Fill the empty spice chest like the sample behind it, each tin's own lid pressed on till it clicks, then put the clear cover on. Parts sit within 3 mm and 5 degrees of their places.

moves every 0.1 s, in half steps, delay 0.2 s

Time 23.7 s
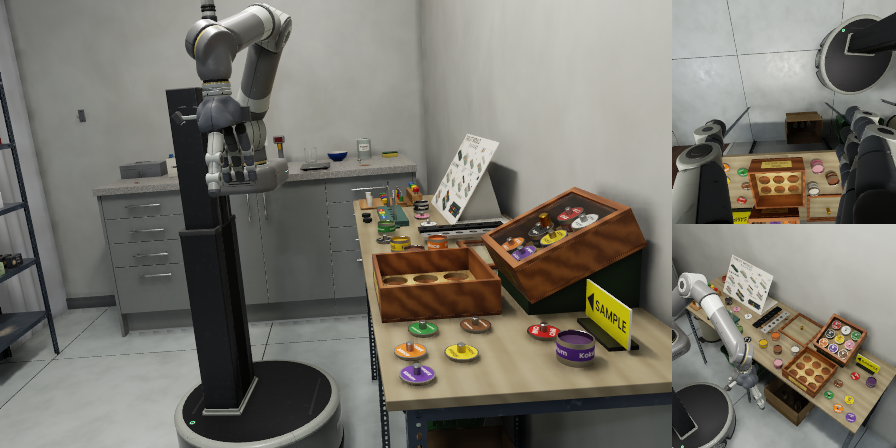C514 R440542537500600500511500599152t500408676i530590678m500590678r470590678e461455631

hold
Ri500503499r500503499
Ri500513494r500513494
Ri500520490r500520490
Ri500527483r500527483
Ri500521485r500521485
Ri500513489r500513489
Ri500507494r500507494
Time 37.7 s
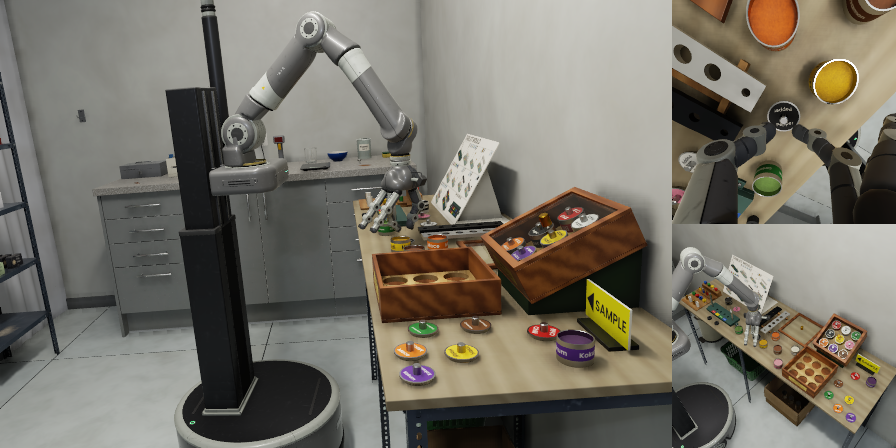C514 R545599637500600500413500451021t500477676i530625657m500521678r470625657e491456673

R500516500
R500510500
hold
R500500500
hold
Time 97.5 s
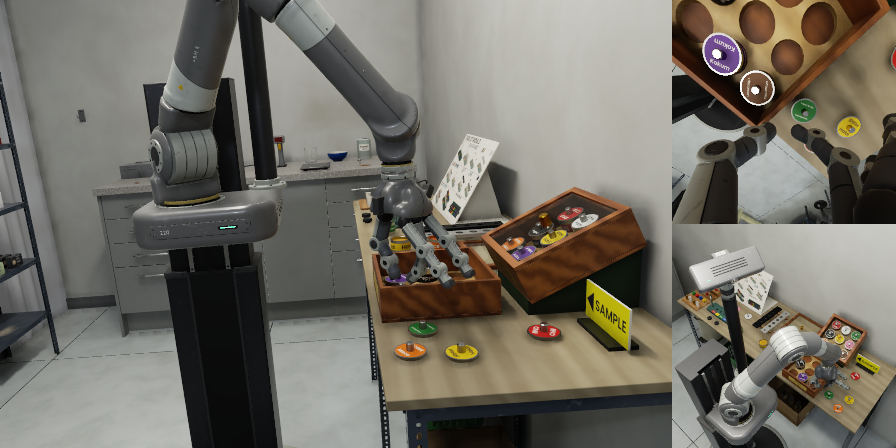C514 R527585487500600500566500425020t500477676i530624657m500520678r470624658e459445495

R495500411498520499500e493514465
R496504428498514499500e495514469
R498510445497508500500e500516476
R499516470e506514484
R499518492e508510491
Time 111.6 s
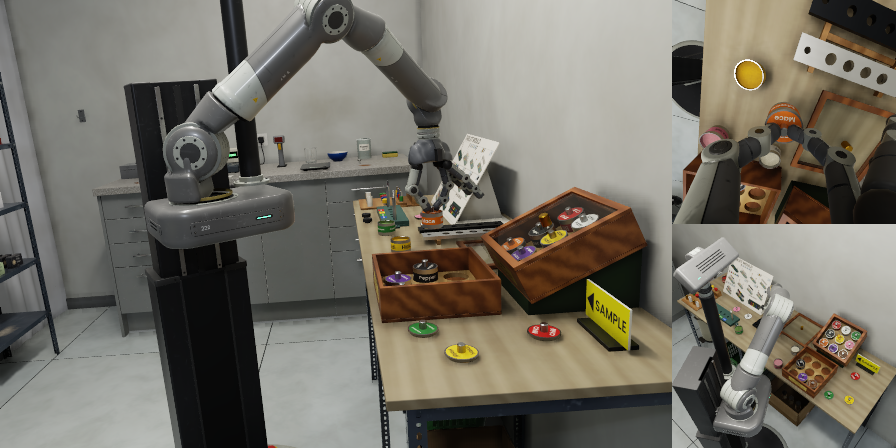C514 R559576600501600500596499528007t500484674i530626655m500514677r470626655e498461541

R441486388499474502500e437454429
R441494385499474502500
R441500385500474503500
R441500388500476503500
R444500396499480502500
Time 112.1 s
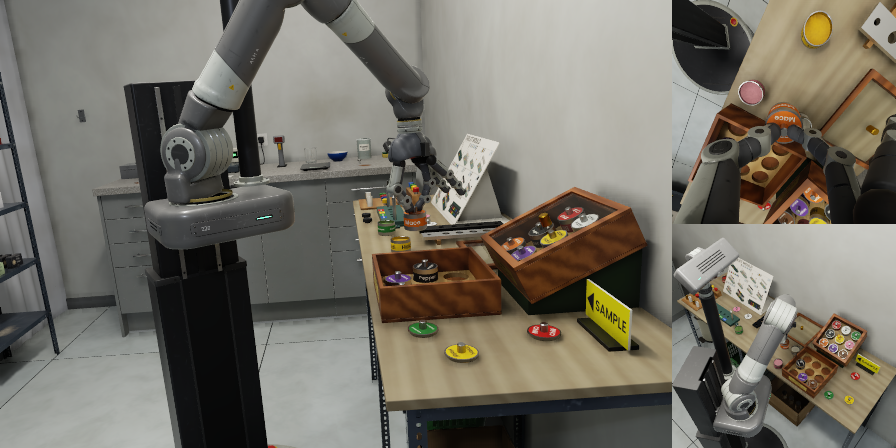C514 R543571570501600500586499550007t500484674i530626655m500514677r470626655e480445523

R449500406499484502500
R458502421499488502500
R467506437499492502500
R480516465499496502500
R494522489
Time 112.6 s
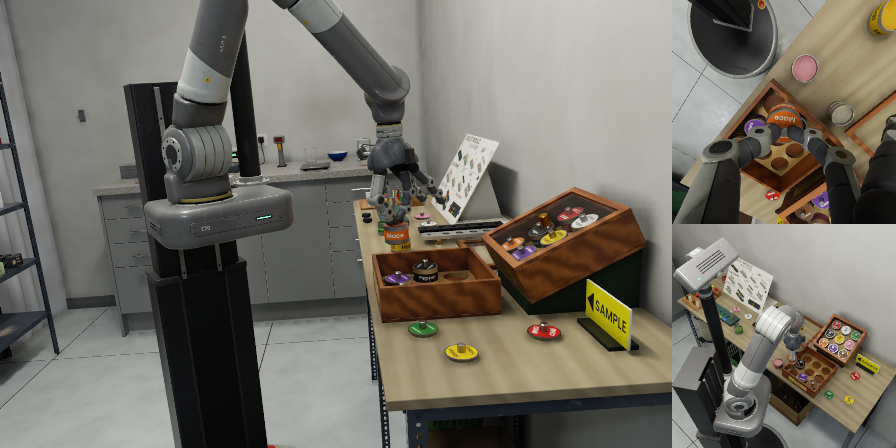C514 R529571545501600501577499564007t500484674i530626655m500514677r470626655e462437515

R500516497
R500506500499500502500
hold
R500500500
hold
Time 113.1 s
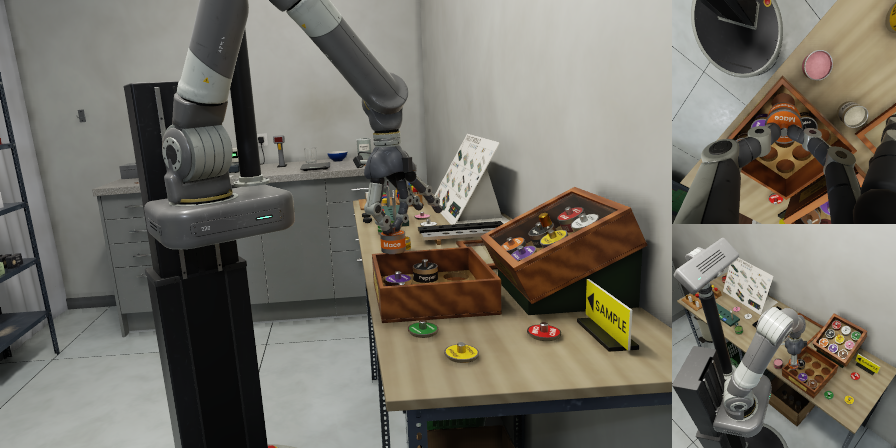C514 R527575542500600500576500565007t500484674i530626655m500514677r470626655e462438513

hold
hold
R500516500
R501536498
R501554498
R500562500
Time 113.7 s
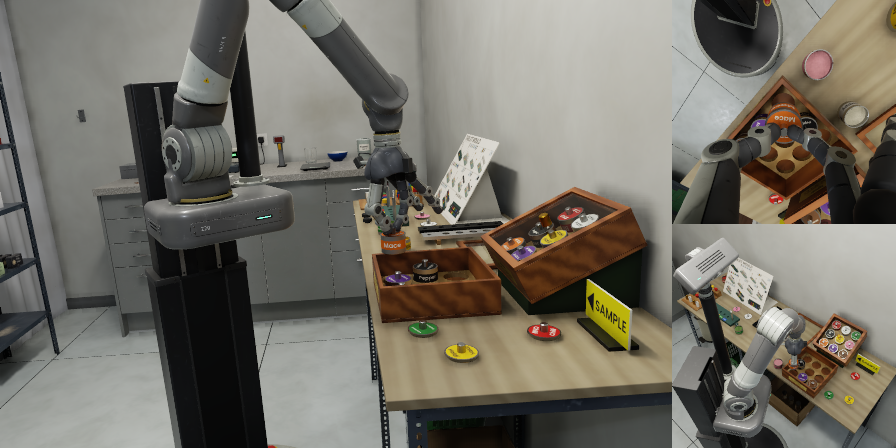C514 R527576542500600500576500564007t500484674i530626655m500514677r470626655e463438512

R500556500
R500546500
R497534500
R497524500
R499516502
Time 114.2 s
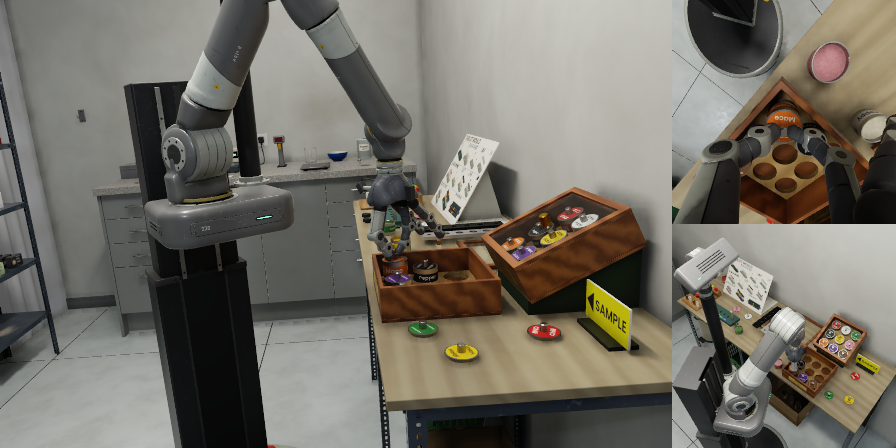C514 R528591542500600500576500565007t500484674i530626655m500514677r470626655e475445510

R500514500
R500508500
hold
hold
Rt500521490m500467482
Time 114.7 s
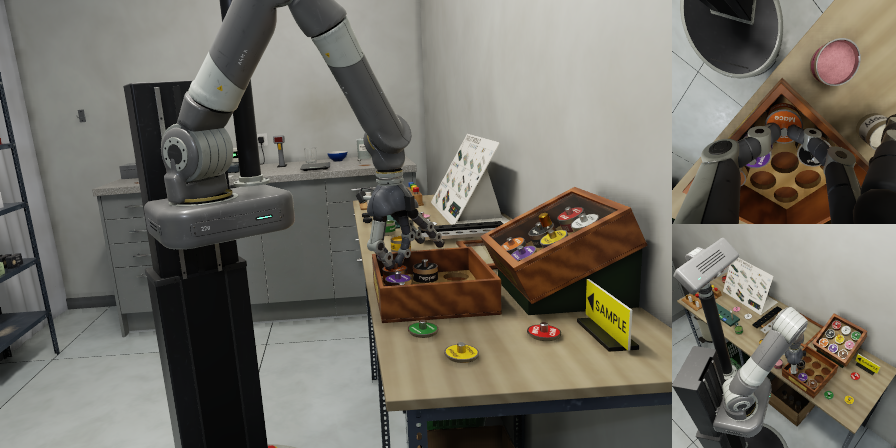C514 R528596542500600500576500565007t500484674i530626655m500514677r470626655e478447510

R500500500t500507497m500488495
R500498500t500499500m500501500
Rt500498500m500502500
R498496499t500497500m500502500
R500494500t500496500m500503500
Rt500493501i500499501m500508500r500499501
R500498500m500507500
hold
